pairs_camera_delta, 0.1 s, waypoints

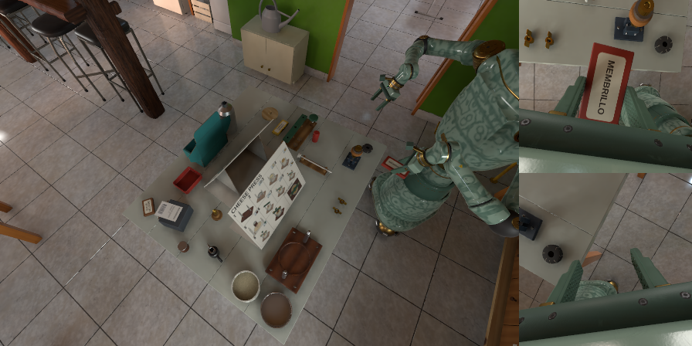R 634 -379 1313, -37 50 78, -11 -86 50, 69. L 603 -29 1047, -26 21 94, 68 -65 34, 55. Base. Camera 1156, -4 -50 -87

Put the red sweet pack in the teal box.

R: position x=-1 y=+0 z=+0 | L: position x=-1 y=+1 z=+0 rotation rx=-0.2 ry=+0.2 rz=+0.1 grip=-10 | base forward=-19 left=-62 turn_left=+4.3
